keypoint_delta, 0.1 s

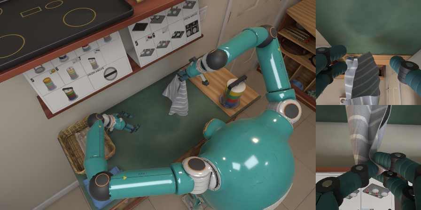R 97 699 643, -41 79 46, -74 0 -67, 0, tips 0 4 142, 12 13 143, -12 9 148. L -152 933 528, 59 71 39, -54 -1 84, 53, tips 0 36 145, 12 -35 147, -12 -35 147. Base. Camera 1148, -2 83 56, 100 3 0

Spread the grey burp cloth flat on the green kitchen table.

R500500500501500500501500500t500523483i500487494m500471484 L500500500503499496498499504t500500500i500499500m500500500
